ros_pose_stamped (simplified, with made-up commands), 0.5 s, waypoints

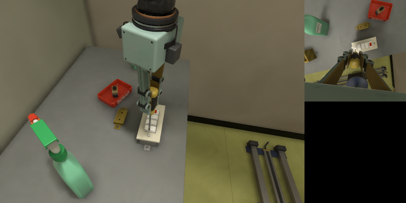R 951 -203 237, 0 0 -100, -38 -92 0, 31. Base. Camera 904 151 631, 7 -67 -74, -98 -17 5
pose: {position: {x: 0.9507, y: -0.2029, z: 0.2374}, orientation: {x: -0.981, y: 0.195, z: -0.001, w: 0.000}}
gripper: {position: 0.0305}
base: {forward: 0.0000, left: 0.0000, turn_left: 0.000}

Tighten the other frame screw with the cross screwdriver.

pose: {position: {x: 0.9502, y: -0.2020, z: 0.2191}, orientation: {x: -0.980, y: 0.197, z: 0.000, w: 0.000}}
gripper: {position: 0.0000}
base: {forward: 0.0000, left: -0.0002, turn_left: 0.000}
